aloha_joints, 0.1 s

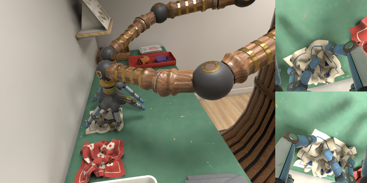R joints 16 84 -106 63 94 -70 -29, 829 -50 58, 1 6 -100, 25 97 6, 33, tips 0 -29 179, 146 0 157, -2 24 177, -144 0 159. L joints 22 73 -87 66 75 -82 -30, 828 88 57, 2 -8 -100, -28 96 -8, 32, tips 0 29 179, 146 0 157, -2 -22 177, -146 0 158. Torso joints 320. Base. Camera 708 800 644, 0 -85 -52, -99 7 -10
[0.392, 1.267, -1.511, 1.154, 1.311, -1.429, -0.529, 0.16, 0.000, 0.029, 0.179, 0.146, 0.000, 0.157, -0.002, -0.022, 0.177, -0.146, 0.000, 0.158, 0.286, 1.474, -1.851, 1.094, 1.649, -1.223, -0.510, 0.17, 0.000, -0.029, 0.179, 0.146, 0.000, 0.157, -0.002, 0.024, 0.177, -0.144, 0.000, 0.159, 0.320, 0.000, 0.000, 0.000]

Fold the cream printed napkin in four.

[0.386, 1.269, -1.516, 1.162, 1.304, -1.428, -0.519, 0.21, 0.000, 0.028, 0.179, 0.146, 0.000, 0.158, 0.001, -0.032, 0.180, -0.146, 0.000, 0.158, 0.275, 1.478, -1.858, 1.098, 1.640, -1.222, -0.499, 0.21, 0.000, -0.029, 0.179, 0.146, 0.000, 0.157, 0.002, 0.032, 0.180, -0.147, 0.000, 0.157, 0.320, 0.000, 0.000, 0.000]
